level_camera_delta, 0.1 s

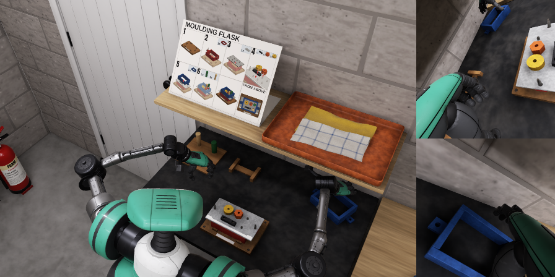R 451 1345 981, -3 100 -2, 81 3 58, 96, tips 15 -36 107, 21 130 107, 4 130 108, -13 131 104, -30 123 86. L -83 1254 1045, 0 100 0, -98 0 -21, 53, tips 15 -13 124, 21 -81 125, 4 -81 125, -13 -81 122, -27 -83 109. Base. Camera 2186, -3 70 71, 100 4 0

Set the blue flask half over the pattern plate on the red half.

R500503500t500500500i500500500m500500500r500500500l500502498 L500500500500500500499t500500500i500500500m500500499r500500500l500500500
